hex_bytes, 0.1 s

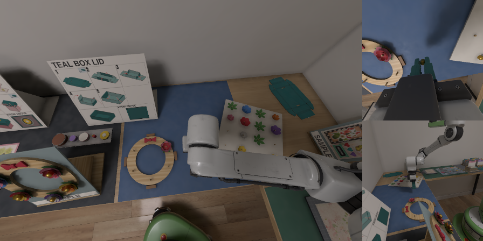R 53 505 94, 0 100 0, 100 0 2, 13. Base. Head 29 66. Camera 574, 0 91 41, 100 0 0

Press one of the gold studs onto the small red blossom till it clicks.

8366E780780C7FB7DBFFF800800800800800
